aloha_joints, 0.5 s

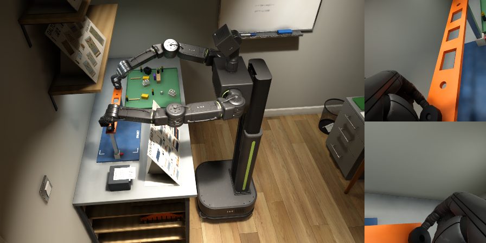R joints 106 14 -121 51 82 -72 83, 714 -201 257, 0 0 -100, 72 -70 0, 17, tips 11 18 104, 13 59 105, 6 36 57, -8 34 50, -18 33 46. L joints 93 16 -88 27 113 -65 -42, 724 159 257, 0 0 -100, -67 74 0, 17, tips 13 -19 105, 12 -60 105, 6 -36 55, -8 -33 50, -18 -33 45. Torso joints 759. Base. Camera 412 1325 1386, -5 -72 -69, -100 8 -2
[1.627, 0.275, -1.541, 0.465, 1.966, -1.128, -0.729, 0.21, 0.013, -0.019, 0.105, 0.012, -0.060, 0.105, 0.006, -0.036, 0.055, -0.008, -0.033, 0.050, -0.018, -0.033, 0.045, 1.853, 0.253, -2.107, 0.887, 1.424, -1.264, 1.448, 0.21, 0.011, 0.018, 0.104, 0.013, 0.059, 0.105, 0.006, 0.036, 0.057, -0.008, 0.034, 0.050, -0.018, 0.033, 0.046, 0.759, 0.000, 0.000, 0.000]

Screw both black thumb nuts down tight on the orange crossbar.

[1.833, 0.366, -1.996, 0.995, 1.520, -0.924, 0.763, 0.29, 0.012, -0.014, 0.105, 0.012, -0.064, 0.105, 0.006, -0.036, 0.062, -0.008, -0.034, 0.055, -0.018, -0.033, 0.047, 1.819, 0.511, -1.941, 1.058, 1.588, -0.877, 0.500, 0.28, 0.012, 0.014, 0.104, 0.013, 0.063, 0.105, 0.006, 0.036, 0.062, -0.008, 0.034, 0.053, -0.018, 0.034, 0.047, 0.758, 0.000, 0.000, 0.000]
